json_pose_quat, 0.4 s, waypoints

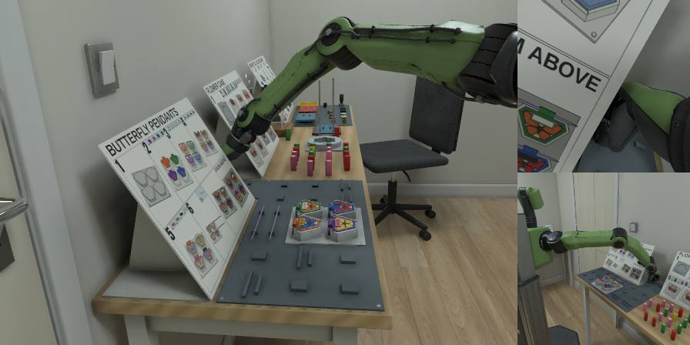R 453 -661 -2, 7 12 -99, 86 -50 0, 6, tips 18 32 106, 18 62 108, 6 43 74, -10 40 66. Base. Camera 658 392 421, -28 -90 -32, -95 31 -6
{"arm": {"position": [0.453, -0.661, -0.002], "rotation": [0.034, -0.865, -0.497, -0.058], "gripper": 0.006, "thumb": [0.018, 0.032, 0.106], "index": [0.018, 0.062, 0.108], "middle": [0.006, 0.043, 0.074], "ring": [-0.010, 0.040, 0.066]}, "base": [0.000, 0.000, 0.000]}

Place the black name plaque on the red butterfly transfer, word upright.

{"arm": {"gripper": 0.000, "thumb": [0.018, 0.037, 0.106], "index": [0.019, 0.054, 0.108], "ring": [-0.010, 0.040, 0.065]}}
